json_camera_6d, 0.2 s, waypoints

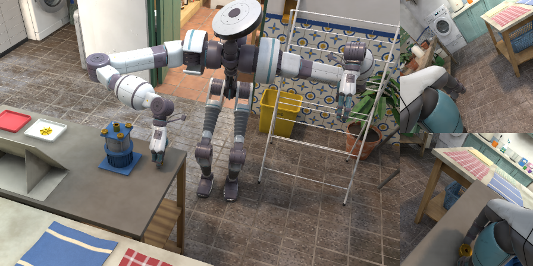R -180 130 1792, -4 78 63, -23 60 -76, 12, tips 19 35 153, 23 80 156, 9 55 79. L 623 -113 1766, -4 78 63, 17 -61 77, 119, tips 21 14 152, 30 -130 154, 6 -130 154. Base. Camera 1253, 4 -78 -63
{"right": {"position": [-0.180, 0.130, 1.792], "rotation": [0.973, 0.174, -0.154, -0.229, 0.604, -0.763], "gripper": 0.012, "thumb": [0.019, 0.035, 0.153], "index": [0.023, 0.080, 0.156], "middle": [0.009, 0.055, 0.079]}, "left": {"position": [0.623, -0.113, 1.766], "rotation": [-0.984, -0.138, 0.113, 0.174, -0.612, 0.771], "gripper": 0.119, "thumb": [0.021, 0.014, 0.152], "index": [0.030, -0.130, 0.154], "middle": [0.006, -0.130, 0.154]}, "base": [0.000, 0.000, 0.000]}

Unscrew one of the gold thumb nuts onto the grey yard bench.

{"right": {"position": [-0.180, 0.131, 1.792], "rotation": [0.973, 0.175, -0.154, -0.229, 0.604, -0.763], "gripper": 0.012, "thumb": [0.019, 0.036, 0.153], "index": [0.023, 0.081, 0.155], "middle": [0.009, 0.055, 0.079]}, "left": {"position": [0.624, -0.113, 1.766], "rotation": [-0.984, -0.138, 0.113, 0.174, -0.612, 0.772], "gripper": 0.119, "thumb": [0.021, 0.014, 0.152], "index": [0.030, -0.130, 0.154], "middle": [0.006, -0.130, 0.154]}, "base": [0.000, 0.000, 0.000]}
